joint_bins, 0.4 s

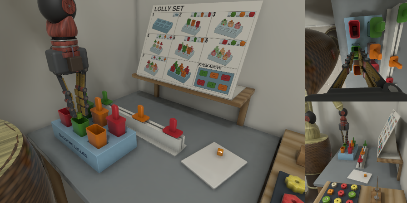R joints -6 -17 47 121 -1 28 103, 349 31 140, 0 -1 -100, 99 -12 0, 16. Torso joints 244. Camera 74 -431 394, 75 51 -42, 57 -82 1

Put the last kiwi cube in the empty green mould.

129 128 128 128 128 128 127 31 128
